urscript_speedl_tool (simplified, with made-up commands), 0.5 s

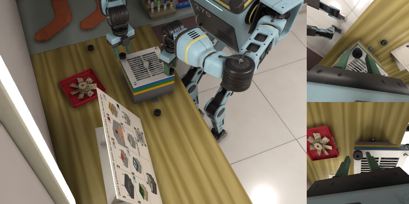R -134 1082 1056, 0 100 0, 81 0 59, 48. L 76 1083 964, 0 100 1, -58 0 -81, 48. Base. Camera 1240, 0 81 59, 100 0 0

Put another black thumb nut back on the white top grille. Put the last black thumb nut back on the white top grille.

right: speedl(in_tool([0.092, -0.015, -0.028, 0.00, 0.02, -1.65]), a=5)
right: rq_move(145)
left: speedl(in_tool([0.016, 0.076, -0.032, 0.01, -0.01, -1.73]), a=5)
left: rq_move(144)
set_base([0.000, 0.000, 0.000])
